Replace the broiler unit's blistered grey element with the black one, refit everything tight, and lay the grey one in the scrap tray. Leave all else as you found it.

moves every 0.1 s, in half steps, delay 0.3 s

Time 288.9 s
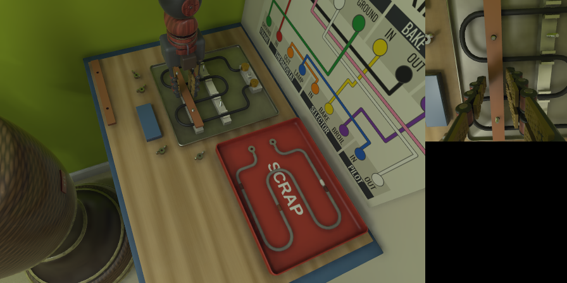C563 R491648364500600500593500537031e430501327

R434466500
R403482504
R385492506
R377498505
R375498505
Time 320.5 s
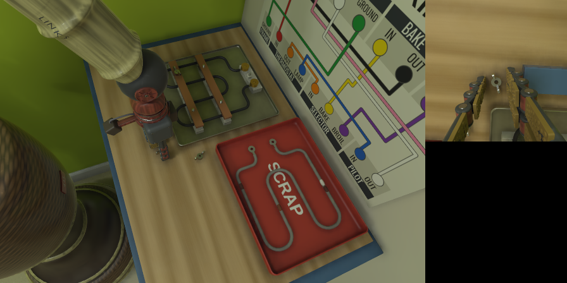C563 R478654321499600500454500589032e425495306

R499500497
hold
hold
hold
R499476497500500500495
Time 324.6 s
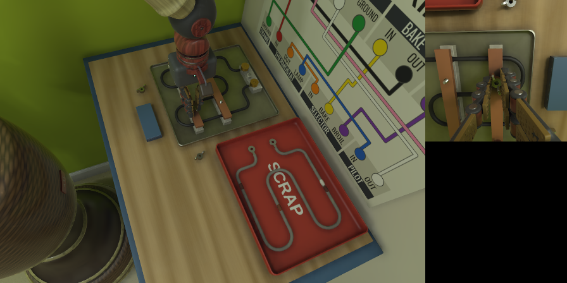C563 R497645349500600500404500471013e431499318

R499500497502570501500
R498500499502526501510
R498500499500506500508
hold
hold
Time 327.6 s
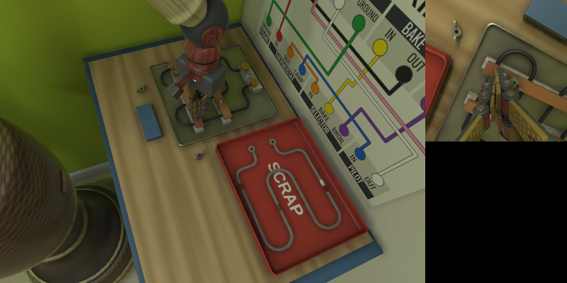C563 R501644342500600501422500562000e433498315

R472498549
R492496559
R518496557
R535498546
R549496528
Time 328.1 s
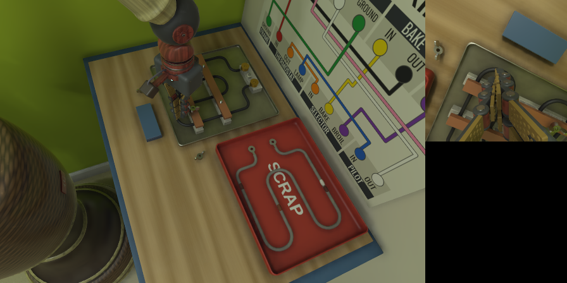C563 R490644345500600500422500563000e427495316

R555496511
R555496488
R544496467
R519496452
R494496445
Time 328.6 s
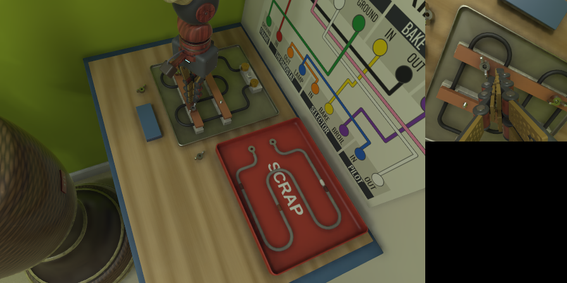C563 R500644356500600500422500562000e433500322

R471496445
R457498447
R453498460
R451498476
R452498504
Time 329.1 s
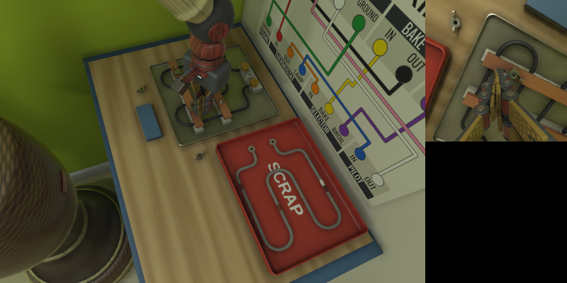C563 R503644345500600501422500563000e434499316

R455500526
R472498524
hold
hold
hold
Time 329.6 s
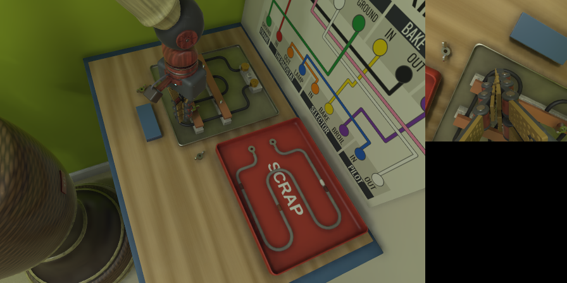C563 R491644342500600500422500563000e427495315

R501496498
hold
R499496502
hold
hold
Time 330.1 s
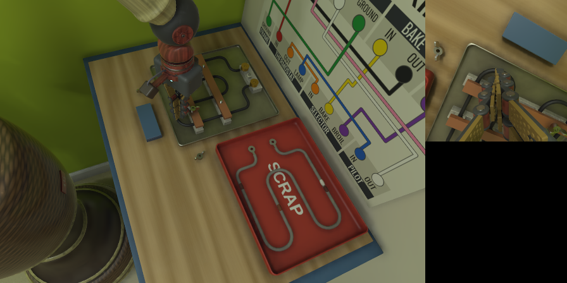C563 R490644343500600500422500562000e427495315

hold
R500496523
R504496548
R516498557
R532498547
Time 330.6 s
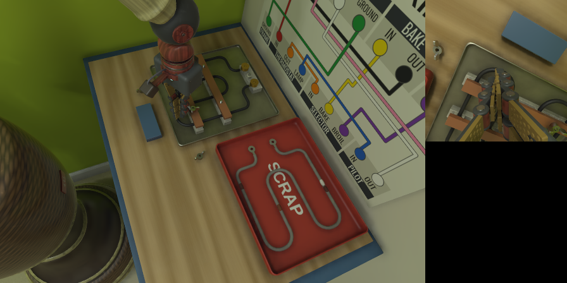C563 R490644344500600500422500562000e427495316

R547498529
R554498509
R554496485
R544496465
R519496452
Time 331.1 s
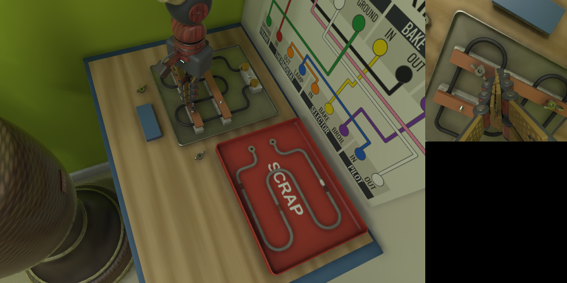C563 R496644356500600499422500562000e431499322

R491496446
R469496444
R457496447
R453498460
R450498478
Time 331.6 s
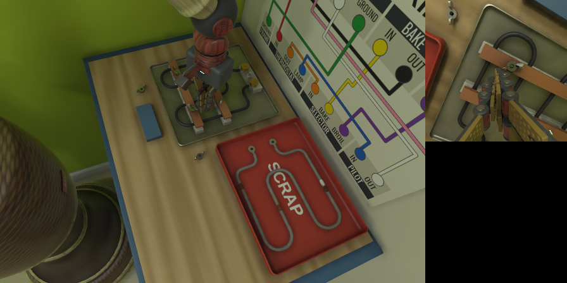C563 R505644348500600501422500563000e435501318

R451500506
R457500531
R474498550
R494496559
R519496555
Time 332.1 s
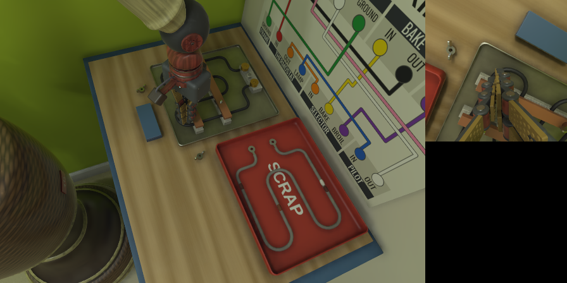C563 R493644341500600500422500562000e428496314

R535498544
R551496529
R556496509
R554496485
R542498464
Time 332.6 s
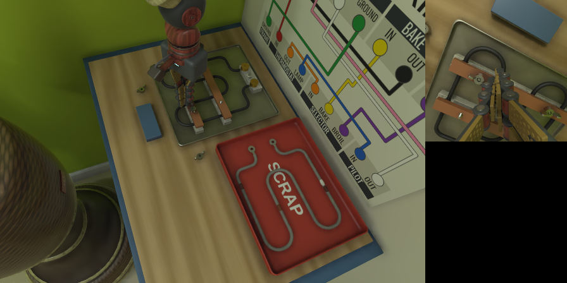C563 R494644355500600499422500562000e430498321

R517496451
R491494446
R469496444
R457498449
R452498462
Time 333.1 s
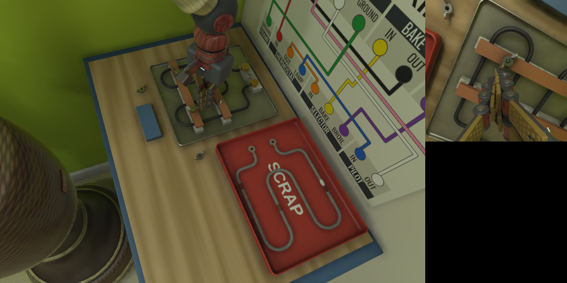C563 R506645351499600500422499563000e436502319

R454496475
R469486487
R488474498
R501470509
R505476517499500502533
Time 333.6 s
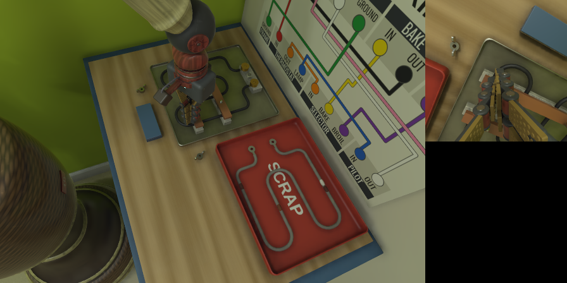C563 R496644340500600500422500562000e430496314

R513486536
R516494550
R511498536
R502496511
hold
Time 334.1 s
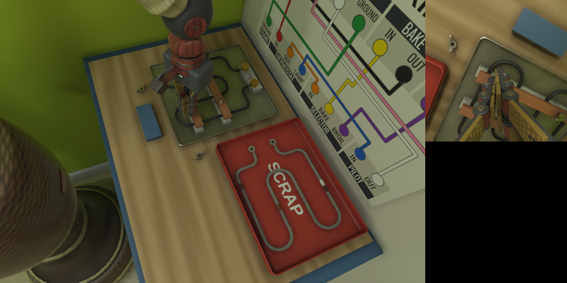C563 R496639344500600500422500562000e428495315

hold
hold
hold
hold
hold
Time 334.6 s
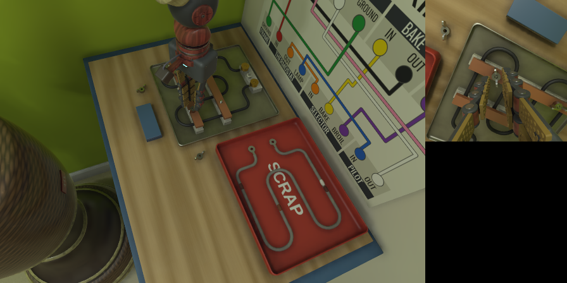C563 R497639348500600500422500562024e429496317

R499496497
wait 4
R497498497
hold
hold
hold
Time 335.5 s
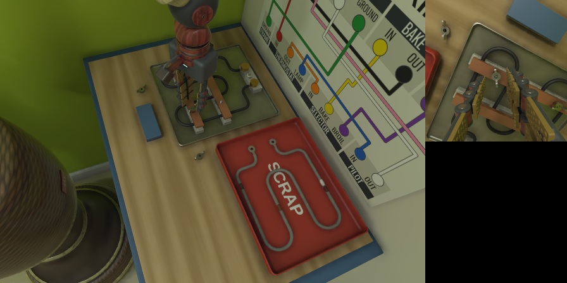C563 R497639349500600500422500562033e429496317

R499506497
R499516497
R497522497
R499520497501500498475
R499512497
R499506497
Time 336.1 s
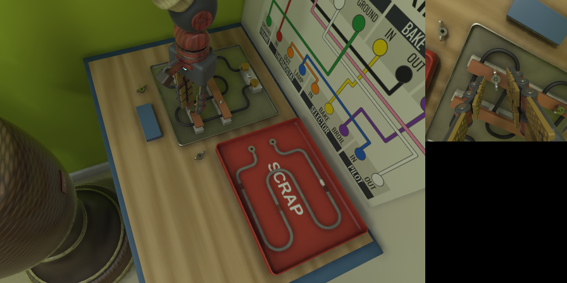C563 R497642348499600500422500562033e430497318

R499500497
hold
hold
hold
hold
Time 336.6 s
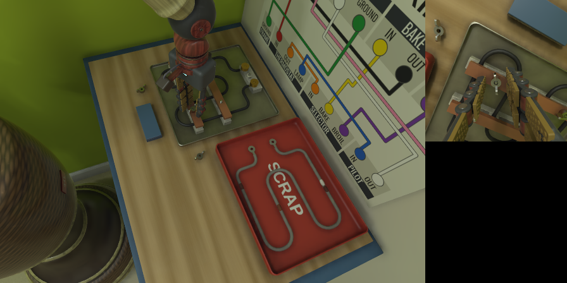C563 R497645348500600500422500562030e431499318

hold
R498496499502540501500
R498496499502582501500
R498496499500598500500
R498496499500600500500
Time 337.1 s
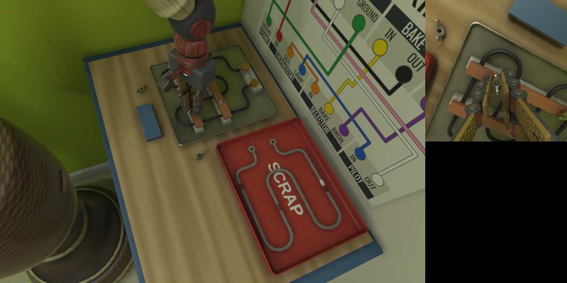C563 R497645348500600500424500565013e431499318

R498496499502600501500
R498496499502600501500
R498496499503600499500
R498496499503600499500
R498496499502600501500
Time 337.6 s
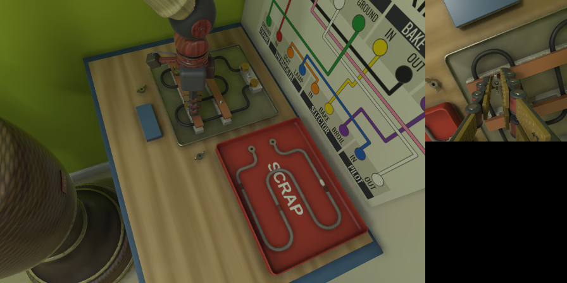C563 R497645348500600500504500600013e431499318

R501496498502598501500
R501496498501584498500
R499496497501570498500
R499496497503562499500
R499496497502558501500
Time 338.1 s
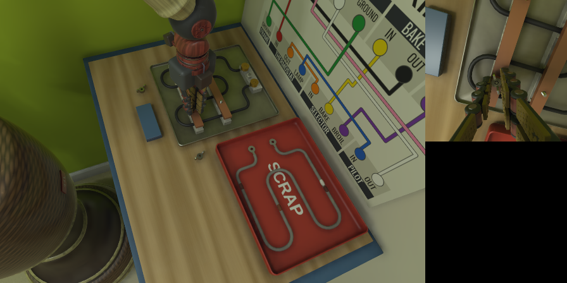C563 R497645348500600500581500558013e432499318

R499496497500546500500
R499496497501532498500
R499496497501524498500
R499496497500498500500
hold
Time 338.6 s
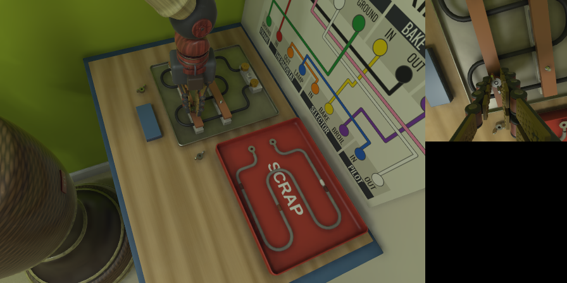C563 R497645348499600499599501514014e432499318

hold
hold
hold
R499496497500500500519
hold
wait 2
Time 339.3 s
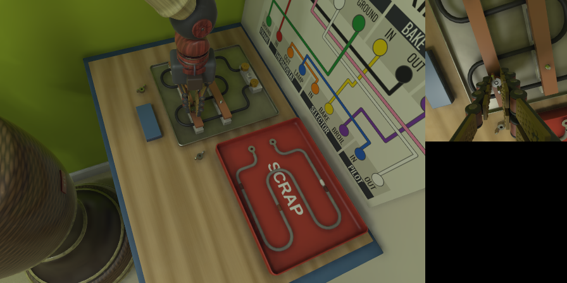C563 R497645348499600500599501513013e432499318

hold
hold
hold
hold
R499494497
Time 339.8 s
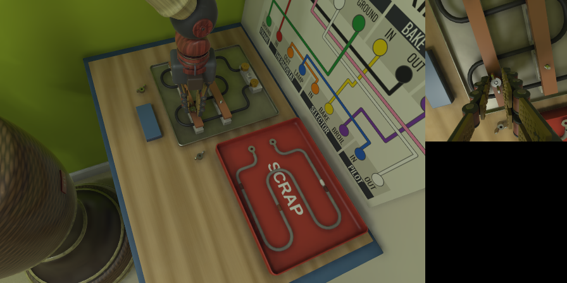C563 R497645348499600499599501513027e432499318

R499476497501500498500
R496456499501496498500
R478452509501470498500
R454464522501438498500
R436480532500414500500
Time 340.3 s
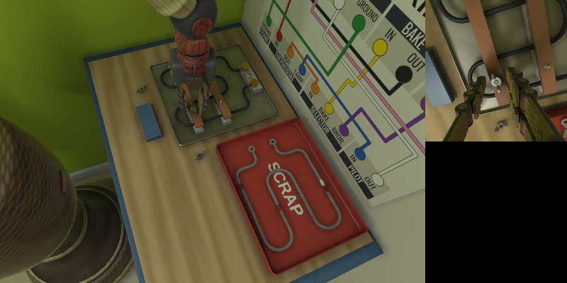C563 R497644348500600499599501513032e431498318

R427492538499400502500
R424498541499396502500
R422500540499396502500
R420502540499396502500
R423508538502398501500
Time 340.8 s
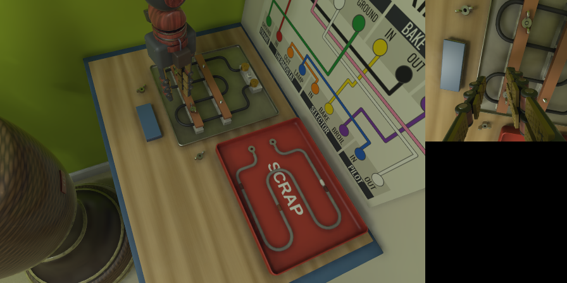C563 R484636355501600500574500567032e420491319

R430522537502400501500
R440538532499406502500
R461544520499430502500
R483538507502456501500
R496520499502478501500
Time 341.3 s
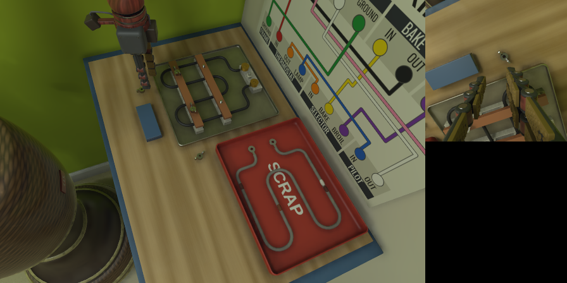C563 R464639367501600500488500599032e411489323

R498506495
hold
hold
hold
hold
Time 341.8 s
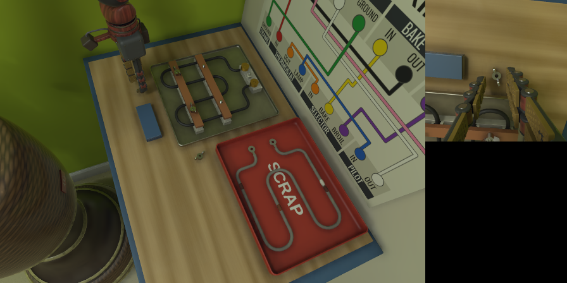C563 R459647370500600500451500587032e413493328

R499512497
R498524499
R498530499
R500526500500500500477
R497518497
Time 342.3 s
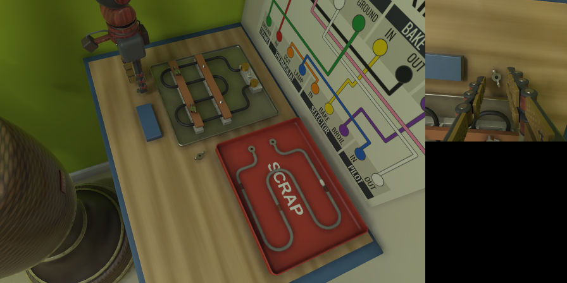C563 R459649369500600500452500587032e413494328

R497508497
hold
hold
hold
hold
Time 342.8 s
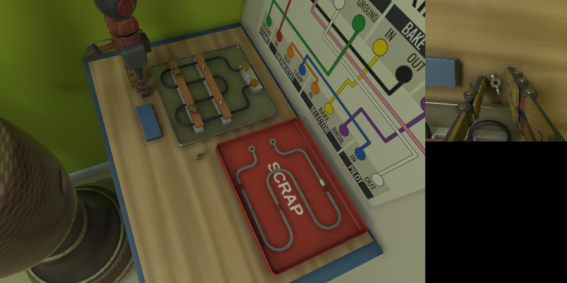C563 R459655370500600500452500588032e416497331

hold
R499476497
R501452498502494501495
R513436505503466499500
R528436510500436500500
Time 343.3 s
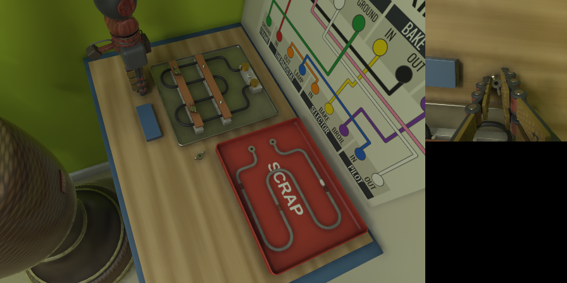C563 R459655370500600500452500588014e417497331

R553446523498414499500
R573464532498404499504
R583480536498400499500
R585488536500398500500
R583494536501398498500
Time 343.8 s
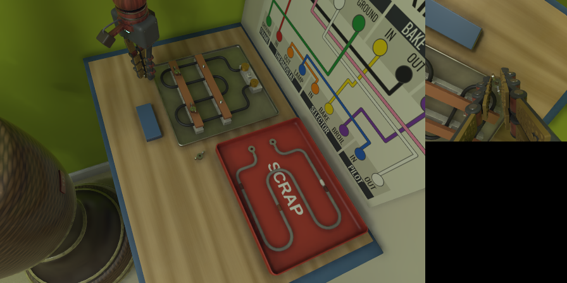C563 R467640374500600500415500552013e414492327

R581494535501398496500
R580496537501402496500
R575496533501410498500
R555502524500434500500
R532506511503460499500
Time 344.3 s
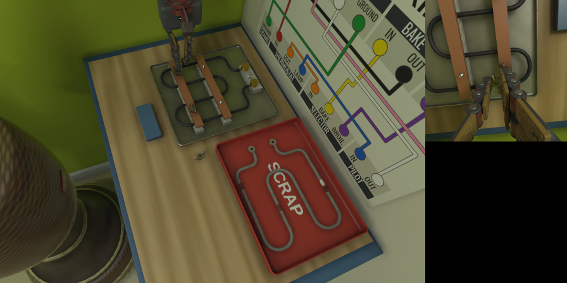C563 R493639385499600499412499453013e429502335

R511504504503482499500
R501498498501494498500
R497496497501498498500
hold
hold
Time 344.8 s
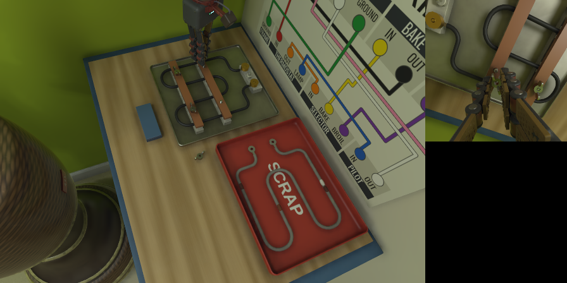C563 R502640389499600500433499426013e434507338

hold
R507498492
R515502486
R511508487
R503514492
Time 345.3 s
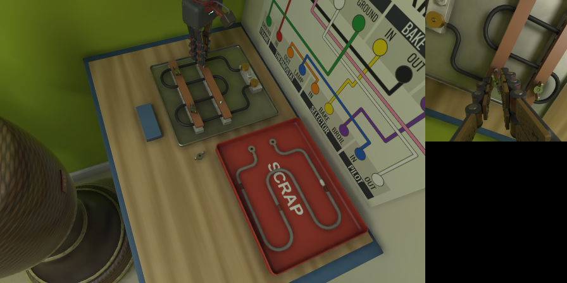C563 R502640389500600500433500426013e434507338

R499512497
R499508497
R499504497
R499506497
R499506497
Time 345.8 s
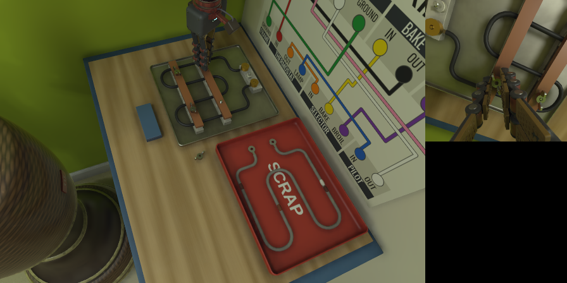C563 R504644387500600500433500426013e436509338

hold
hold
R499498497500548500500
R499498497500596500500
R499498497500616500500
R499498497502618501500
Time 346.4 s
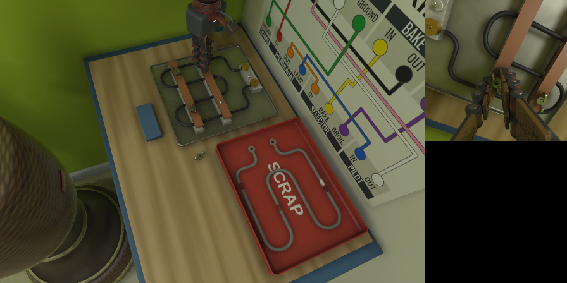C563 R504645387500600500433500426013e437510338

R499498497502618501500
R499498497500610500500
R498498499500570500500
R498498499500526500510
R498498499502506501508
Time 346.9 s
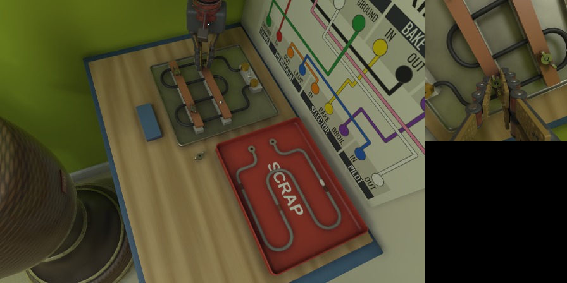C563 R504645387500600500401500516013e437510338

hold
hold
hold
hold
R499490496
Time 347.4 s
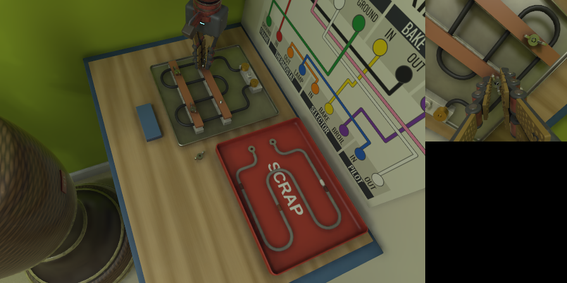C563 R504645387499600500411499545014e437510338

R499470496
R492452497501500498479
R469462498
R446488496
R458500498
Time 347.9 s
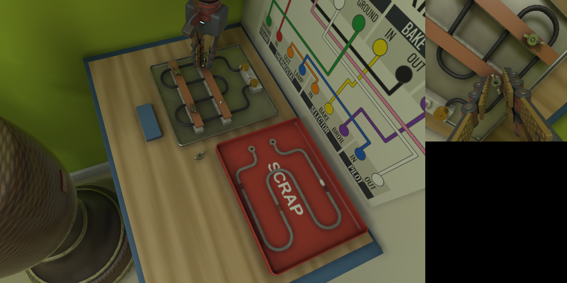C563 R504643387499600500411499545021e436509338

R485502499
R501516498499500502500
R504528501
R510520520
R520504539
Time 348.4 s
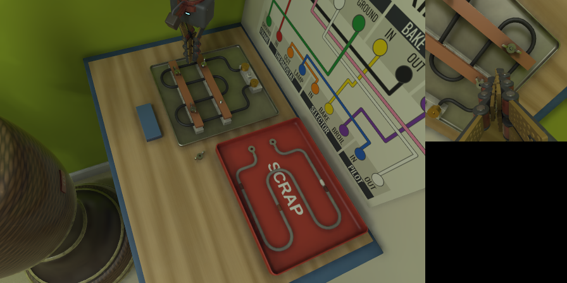C563 R496639387500600500411500545000e431504336

R537494539
R551496524
R557496501
R552496478
R530496458
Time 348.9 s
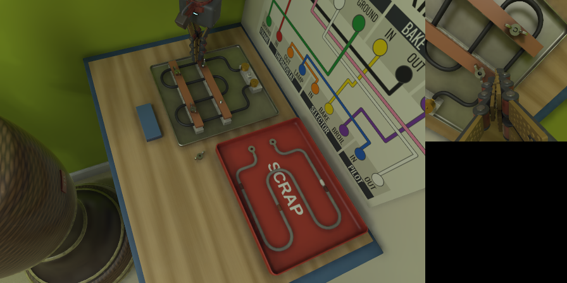C563 R501644394500600500411500545000e436510341

R504496446
R482496438
R470496441
R462496451
R457498466
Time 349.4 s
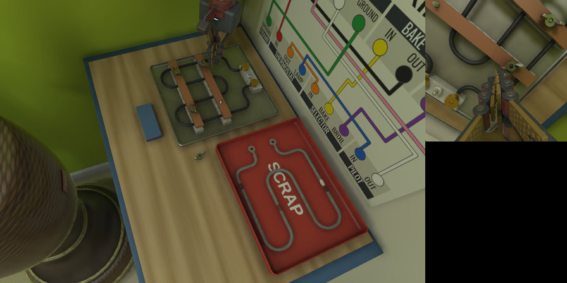C563 R512644389499600500411499545000e441513339

R451498493
R450500521
R462498542
R479496554
R505494559
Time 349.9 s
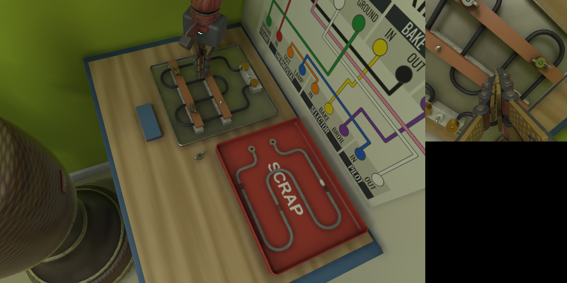C563 R502644378500600501411500545000e435505333

R524496553
R541496540
R551496522
R556496498
R550496478
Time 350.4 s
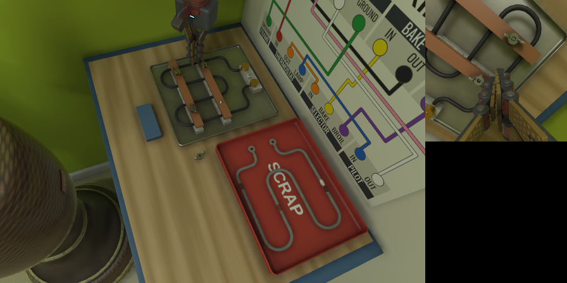C563 R499644392500600499411500545000e434509340

R530496458
R503496444
R482496438
R470496441
R462496452
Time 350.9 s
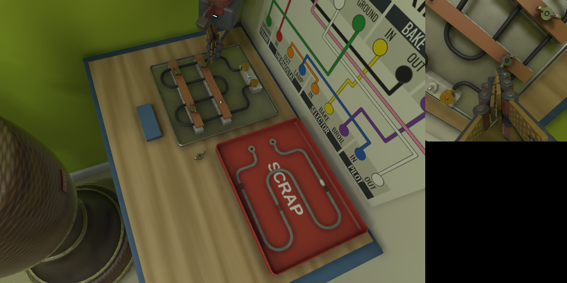C563 R512644391499600500411499545000e441514340

R454498467
R451498495
R452500517
R468498518
hold
